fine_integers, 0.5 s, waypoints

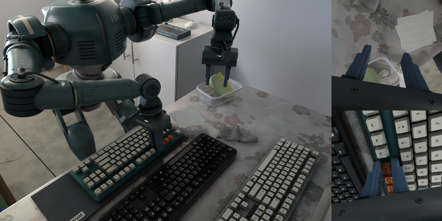R 459 -34 35, 16 2 -99, -98 -9 -16, 16. L 458 239 164, 2 0 -100, -81 -58 -1, 50. Base. Camera 912 -395 599, -61 53 -59, 66 75 0
45940,-3418,3456,-22312,20254,-1664,1585,45767,23889,16375,-27892,14368,-239,4987,0,0,0

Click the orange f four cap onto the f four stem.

45948,-3430,3657,-22410,20331,-1578,0,45925,23914,16239,-27920,14342,-200,4987,15,14,4
